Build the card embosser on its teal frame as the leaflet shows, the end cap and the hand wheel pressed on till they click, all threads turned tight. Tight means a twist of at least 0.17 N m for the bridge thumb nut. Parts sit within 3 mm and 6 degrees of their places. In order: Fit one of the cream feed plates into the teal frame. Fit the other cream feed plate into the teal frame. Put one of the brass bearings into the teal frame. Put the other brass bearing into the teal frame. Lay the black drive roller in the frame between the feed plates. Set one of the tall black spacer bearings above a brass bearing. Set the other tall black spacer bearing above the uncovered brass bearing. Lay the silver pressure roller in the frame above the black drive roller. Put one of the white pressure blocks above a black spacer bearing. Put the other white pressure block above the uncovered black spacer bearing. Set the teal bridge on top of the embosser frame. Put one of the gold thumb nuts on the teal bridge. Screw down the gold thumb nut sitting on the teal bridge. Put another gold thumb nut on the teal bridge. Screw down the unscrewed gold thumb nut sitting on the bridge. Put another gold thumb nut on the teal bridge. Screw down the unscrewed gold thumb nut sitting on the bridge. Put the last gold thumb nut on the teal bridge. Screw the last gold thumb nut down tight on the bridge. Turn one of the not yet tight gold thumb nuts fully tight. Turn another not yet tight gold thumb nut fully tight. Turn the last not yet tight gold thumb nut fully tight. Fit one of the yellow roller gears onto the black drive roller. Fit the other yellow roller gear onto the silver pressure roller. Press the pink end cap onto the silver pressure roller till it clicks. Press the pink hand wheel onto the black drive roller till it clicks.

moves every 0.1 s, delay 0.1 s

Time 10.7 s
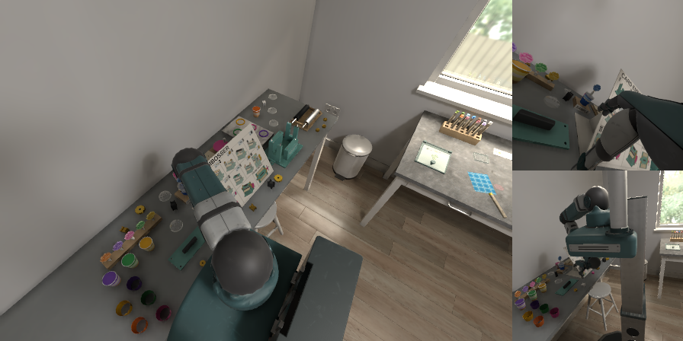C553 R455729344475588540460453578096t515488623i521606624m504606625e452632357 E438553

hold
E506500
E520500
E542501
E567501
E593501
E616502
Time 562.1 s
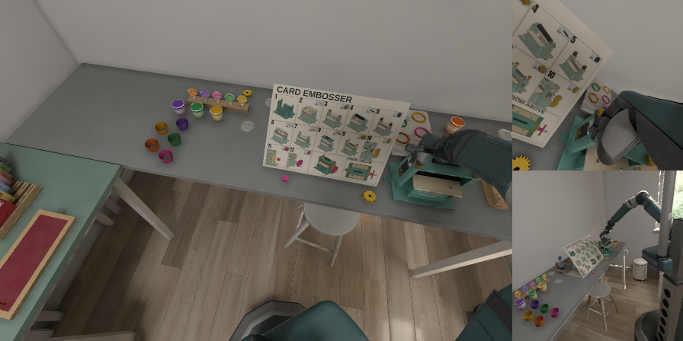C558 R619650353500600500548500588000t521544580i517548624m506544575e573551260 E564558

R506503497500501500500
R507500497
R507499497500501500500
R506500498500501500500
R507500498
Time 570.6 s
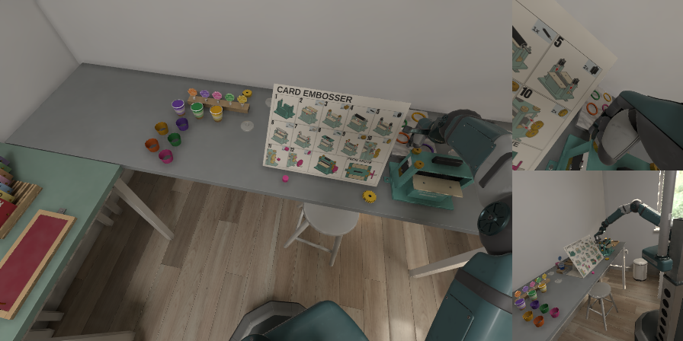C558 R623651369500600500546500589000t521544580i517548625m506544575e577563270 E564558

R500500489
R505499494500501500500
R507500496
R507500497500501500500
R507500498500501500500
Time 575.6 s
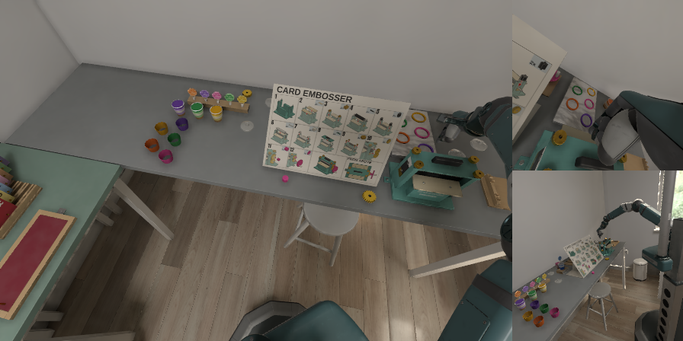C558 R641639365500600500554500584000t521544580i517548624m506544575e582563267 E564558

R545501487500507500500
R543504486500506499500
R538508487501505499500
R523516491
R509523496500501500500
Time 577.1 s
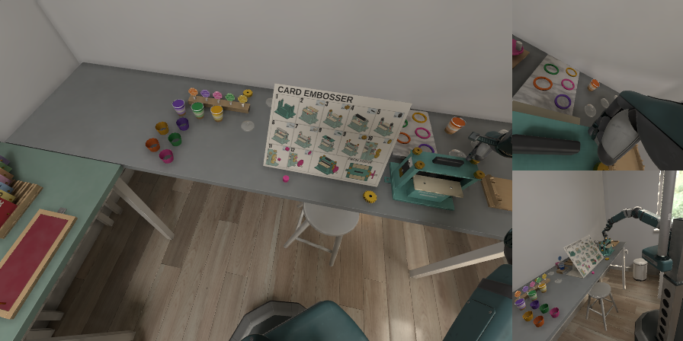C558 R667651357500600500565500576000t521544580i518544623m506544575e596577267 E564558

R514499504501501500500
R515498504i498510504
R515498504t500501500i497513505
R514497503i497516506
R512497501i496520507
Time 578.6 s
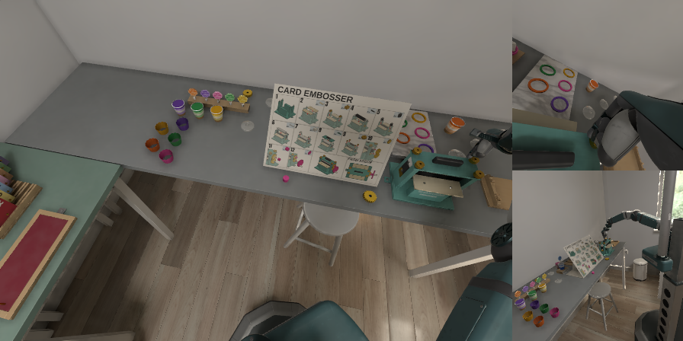C558 R669650360500600500565500576000t521543581i518541622m506544575e598583269 E564558

R498500500
R496500501500499499500i495530505
R495496502500499500500i498513501
R494488503500499500500i501492499
R496483502i502486498
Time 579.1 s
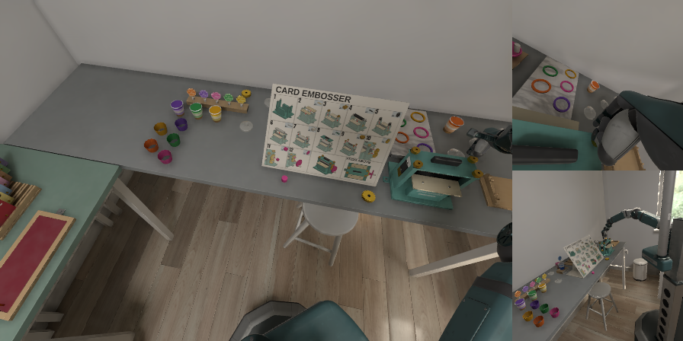C558 R665649360500600500564500577000t521544580i514567628m506544575e595579268 E564558

R499484501i502488498
R500490499i501492498
Ri501493498
R500499500
hold
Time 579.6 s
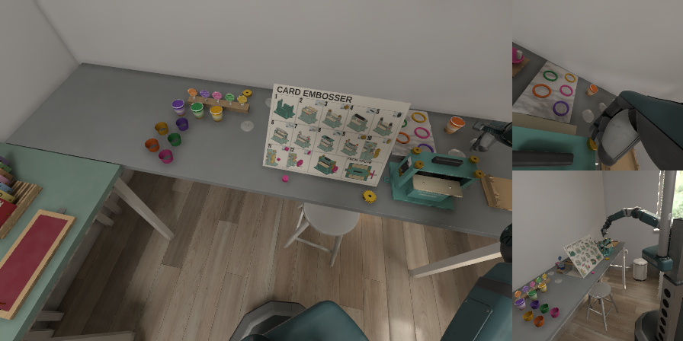C558 R665644360500600500564500577000t521544580i517550625m506544575e594577268 E564558

R500500499
R498501491i500499500
R496502482500501500500
R493502475
R492503472500502500500
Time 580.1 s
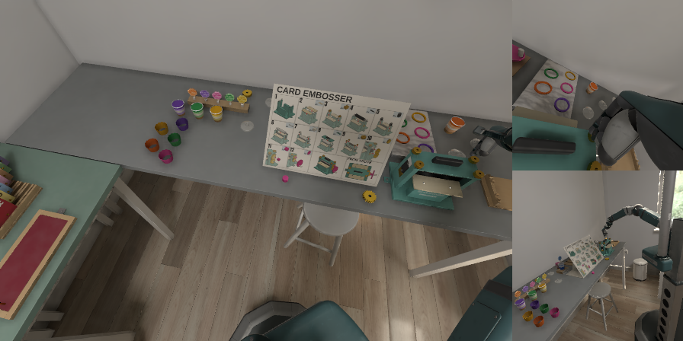C558 R663645354500600500565500576000t521544580i517547624m506544575e593569264 E564558

R493506474
R495510479
R497513488
R500513496500501500500
R503509497
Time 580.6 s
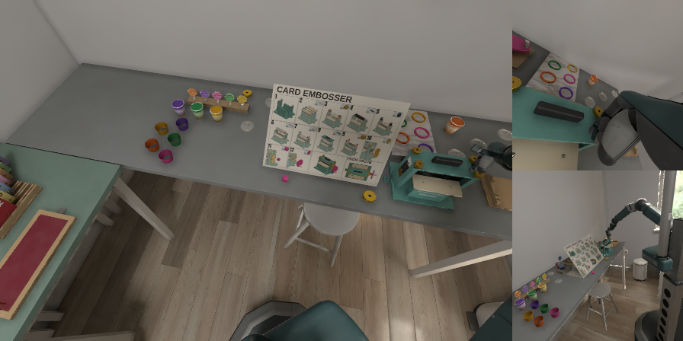C558 R661649345500600500566499575000t521544580i517547624m506544575e591562260 E564558

R505503495
R506499495500501500500
R506499496
R506500497500501500500
R507500497
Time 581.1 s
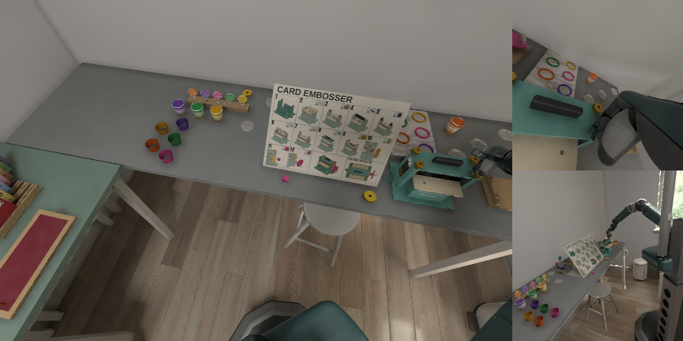C558 R663650344500600500567499574000t521544580i518546624m506544575e592563259 E564558

R510500499500501500500i499503501
R513500502
R514499504500501500500i499505502
R515498504i499507503
R514498504
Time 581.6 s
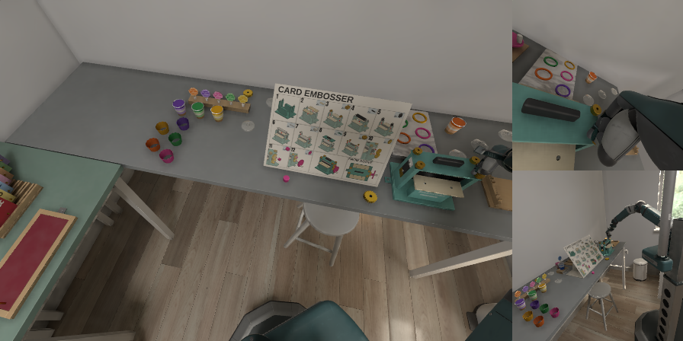C558 R666651346500600500568501574000t521543581i520535619m506544575e595567261 E564558

R514497504i498513505
Ri497515506
R511497501i496518508
Ri496520508
R510497500i496522508
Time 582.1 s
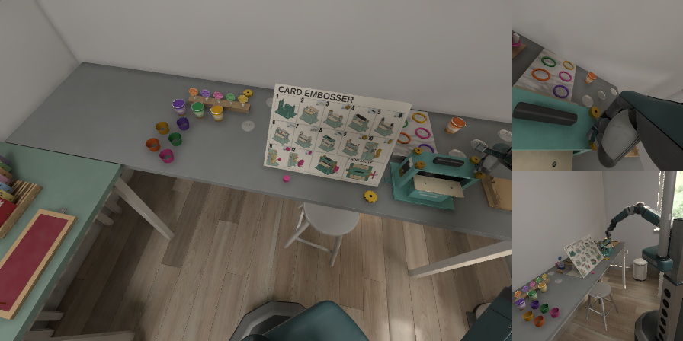C558 R668651347500600500568500574000t521542581i520534618m506544575e596569262 E564558

Ri495525509
Ri495525509
Ri495527509
R512497501i494529509
R512497502i494531509
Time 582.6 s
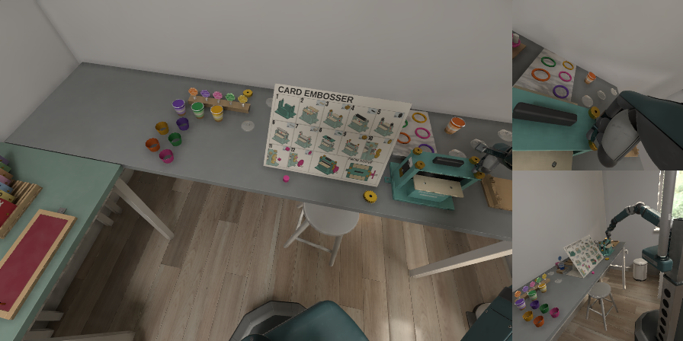C558 R668651347500600500568500574000t521542581i520534618m506544575e596569262 E564558

R512497503i494533510
Ri493535510
Ri493537510
Ri493539510
R510498501i492541510
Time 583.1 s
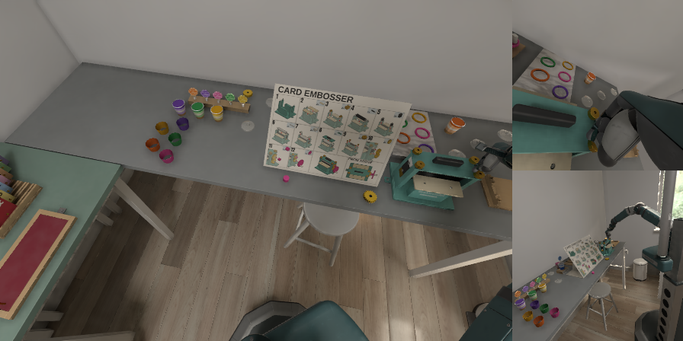C558 R668651348500600500568500573000t521543581i520534618m506544575e597570262 E564558

Ri492541510
Ri492542509
R508499499i492542509
R504499497i492543509
R501499497i492543508
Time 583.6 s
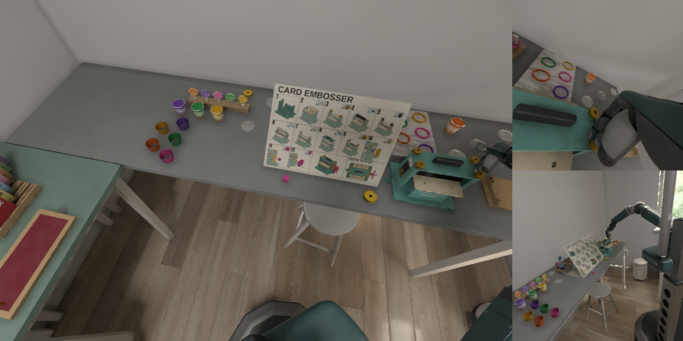C558 R667650347500600500568500574000t521543581i519539621m506544575e596569262 E564558

R499501497500499500500i493541507
R498502500
R497502502500499500500
R494496503i501493499
R492488502500499500500i503480498
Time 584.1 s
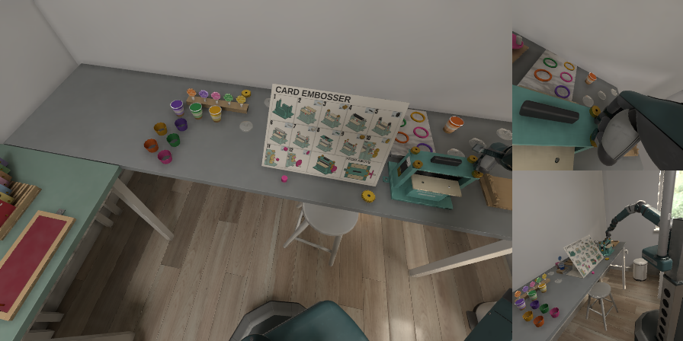C558 R663650347500600500567500574000t521544580i514572629m506544575e592565261 E564558

R496484502i503479497
R499484501i502487497
R501489500i501492498
hold
hold
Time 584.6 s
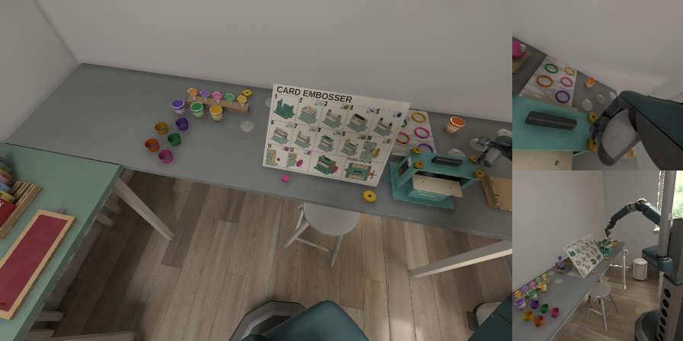C558 R663644347500600500566500575000t521544580i517549625m506544575e591563260 E564558

hold
Rt500500502i500503501
Rt499498518i498517504
Rt497481538i498537504
Rt495458540i498548499
Rt496448523i500540495
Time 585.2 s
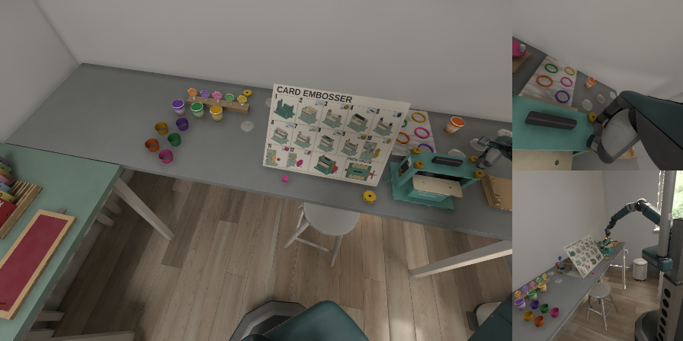C558 R663644347500600500566500575008t519535610i515574629m506544575e591563260 E564558

Rt497463506
Rt499482498
Rt499493498
Rt500497499
hold
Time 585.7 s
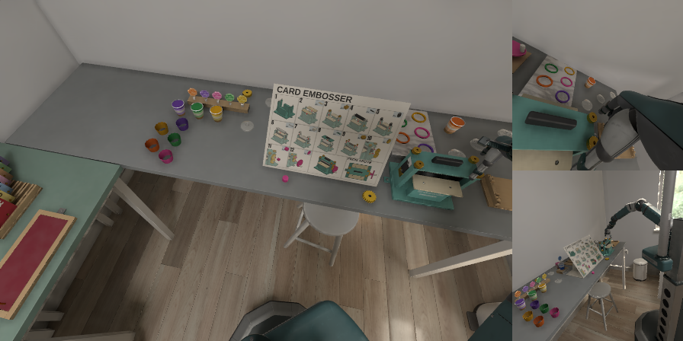C558 R663644347500600500566500575069t515489623i515601625m506544575e591563260 E564558

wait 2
R492487499501501501500t500506501i500498500
R483476498502502502500t500516501i500489500
R467480496505504503500t500515501
R454493493507505504500t500512500i500493499
R447501491507506506500t500511500i500491499
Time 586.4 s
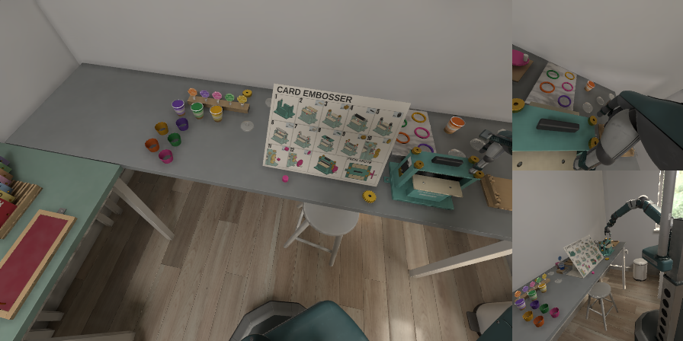C558 R655637347497600504569499573051t515501624i515591626m506544575e586556257 E564558

R446503489507506507500t500504500i500497500
R446503487508506507500t500508500i500493500m500500498
R447503486508506507500t500501500i500498500m500499500
R448504484507506508500t500505500i500493500m500499499
R448505482507506508500t500501500i500498500m500500501
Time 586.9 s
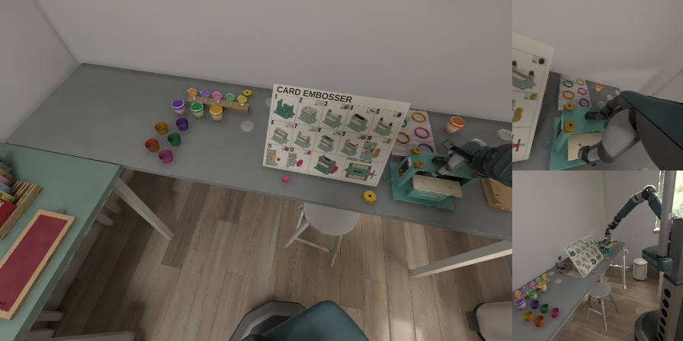C558 R625638340487597521577496563036t515512624i515582625m506543574e570540246 E564558

R451510481507506508500t500504500i500495500m500500499
R455516481507506508500t500499500i500501500m500500501
R471525488504504506500t500499500
R486529494502502503500
R495520499
